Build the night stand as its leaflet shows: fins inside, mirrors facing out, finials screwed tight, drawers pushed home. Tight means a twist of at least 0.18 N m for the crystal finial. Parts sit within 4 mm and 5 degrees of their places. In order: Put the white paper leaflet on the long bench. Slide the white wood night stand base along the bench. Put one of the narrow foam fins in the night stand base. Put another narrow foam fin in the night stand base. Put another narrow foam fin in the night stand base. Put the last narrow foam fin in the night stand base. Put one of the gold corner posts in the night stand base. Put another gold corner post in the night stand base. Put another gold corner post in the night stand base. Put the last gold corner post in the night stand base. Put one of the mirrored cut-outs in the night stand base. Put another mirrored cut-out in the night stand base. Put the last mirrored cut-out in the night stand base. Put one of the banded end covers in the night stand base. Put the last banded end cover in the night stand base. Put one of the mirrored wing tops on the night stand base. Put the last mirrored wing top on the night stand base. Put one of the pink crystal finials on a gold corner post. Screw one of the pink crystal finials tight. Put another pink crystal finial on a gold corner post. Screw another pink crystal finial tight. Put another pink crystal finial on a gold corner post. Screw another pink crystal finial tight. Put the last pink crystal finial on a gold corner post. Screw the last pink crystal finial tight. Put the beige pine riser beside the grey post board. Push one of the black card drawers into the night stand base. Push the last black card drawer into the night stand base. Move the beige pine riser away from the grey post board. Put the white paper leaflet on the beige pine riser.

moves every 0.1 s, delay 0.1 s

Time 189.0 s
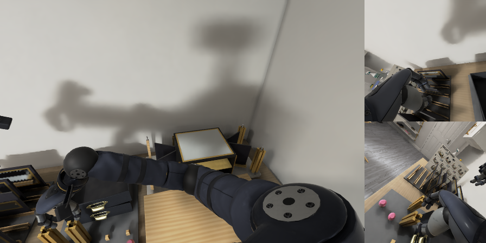C535 R416626307500600500403501477042t515518625i524575626m506575626r490540566l478539559e511610328 L366595326495600503575506434017t515469625i524437626m506437626r490460566l478461559e380551227 E457535

hold
hold
hold
R500508501
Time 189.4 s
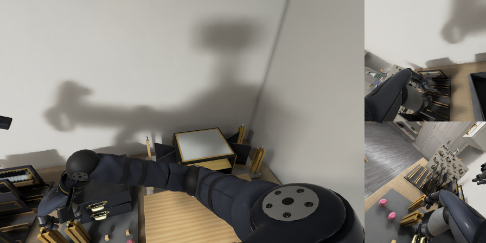C535 R417627307500600500403500477042t515518625i524575626m506575626r490540566l478539559e511610328 L366595326495600503575506434017t515469625i524437626m506437626r490460566l478461559e380551227 E457535

R500515501
R500520500
R500521500
R501520500
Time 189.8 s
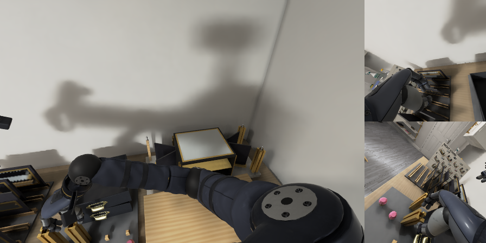C535 R417633307500600500403500477042t515518625i524575626m506575626r490540566l478539559e513613327 L366595326495600503575506434017t515469625i524437626m506437626r490460566l478461559e380551227 E457535

R501517500
R500510500
R500503500
hold
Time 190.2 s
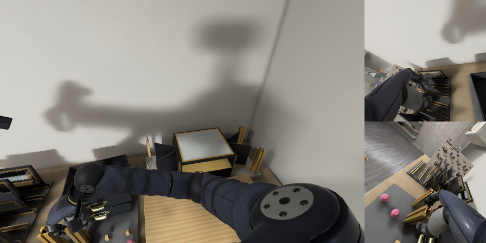C535 R417639307500600500403500477042t515518625i524575626m506575626r490540566l478539559e514615326 L366595326495600503575506434017t515469625i524437626m506437626r490460566l478461559e380551227 E457535

Rt500505500i500495500m500495500
Rm500494500
Rt500505500i500494500m500494500
Rt500505500i500494500m500494500
Rt500505500i500494500m500494500
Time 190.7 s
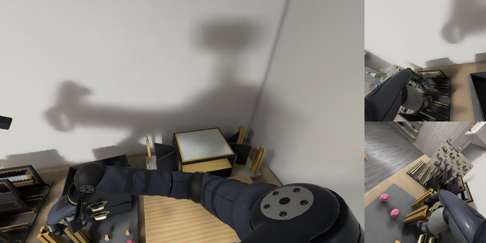C535 R417639307500600500403500477031t515523625i524569626m506569626r490540566l478539559e514615326 L366595326495600503575506434017t515469625i524437626m506437626r490460566l478461559e380551227 E457535

Rt500505500i500494500m500494500
Rt500501500i500499500m500498500
Rt501509498i499496499m500496498r500500499
Rt501518495i499493497m499493496r500500497l501500498
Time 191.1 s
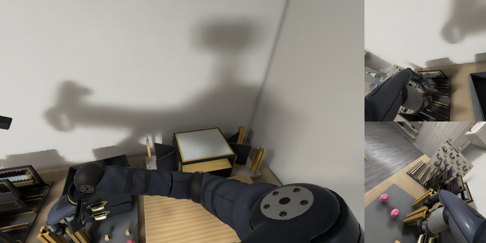C535 R417639307500600500403500477025t515525625i524565626m507565626r490540566l478539559e514615326 L366595326495600503575506434017t515469625i524437626m506437626r490460566l478461559e380551227 E457535

Rt502523492i498489496m499490495
Rt502522493r500500497l501500497
Ri499488497m500489496r500500497
Rl501500498
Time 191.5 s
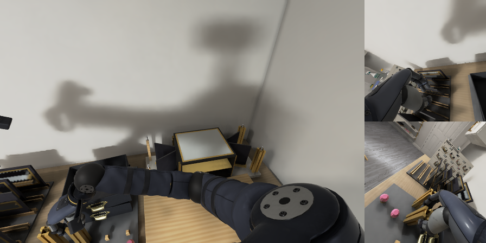C535 R417639307500600500403500477022t515528624i524565625m506564625r490540562l479540556e514615326 L366595326495600503575506434017t515469625i524437626m506437626r490460566l478461559e380551227 E457535

Rr500500497l500500498
hold
R500498500r500501497l500500498
R500490500
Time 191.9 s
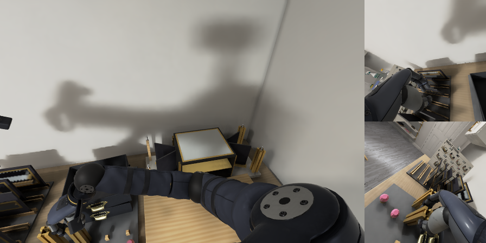C535 R417639307500600500403500477022t515527624i525564626m507564625r490540559l479540554e514615326 L366595326495600503575506434017t515469625i524437626m506437626r490460566l478461559e380551227 E457535

R500479499t502522493r500501498l500501498
R500464499
R500451500
R500441500r499501499l500501499
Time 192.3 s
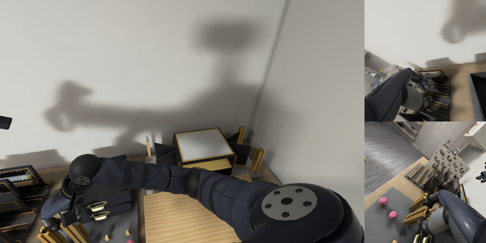C535 R417625307500600500403500477022t515527624i525564626m507565625r490541557l478541552e510609329 L366595326495600503575506434017t515469625i524437626m506437626r490460566l478461559e380551227 E457535

R500437500
R500435500
R502439503499502499500
R509455519499512500500
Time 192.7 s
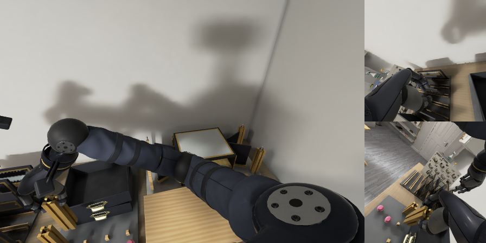C535 R417601307500600500403500478022t515527624i525564626m507565625r490542556l478541551e503600332 L366595326495600503575506434017t515469625i524437626m506437626r490460566l478461559e380551227 E457535

R516473538500523500500
R523487552500528500500
R526493557500528500500
R527497559500527500500
